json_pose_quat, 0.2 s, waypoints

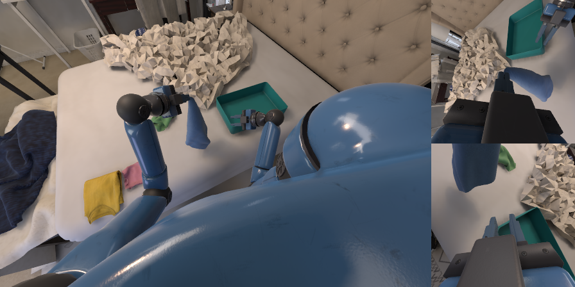R 465 -330 189, 67 42 -62, 74 -34 58, 28. L 511 -113 407, 47 -69 -54, -69 10 -72, 1. Base. Camera 88 -29 809, 42 -22 -88, -45 -89 0
{"right": {"position": [0.465, -0.330, 0.189], "rotation": [0.057, 0.693, 0.573, 0.434], "gripper": 0.028}, "left": {"position": [0.511, -0.113, 0.407], "rotation": [0.012, -0.474, 0.740, -0.477], "gripper": 0.001}, "base": [0.000, 0.000, 0.000]}

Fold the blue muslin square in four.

{"left": {"position": [0.510, -0.127, 0.407], "rotation": [-0.001, -0.440, 0.761, -0.477], "gripper": 0.000}}
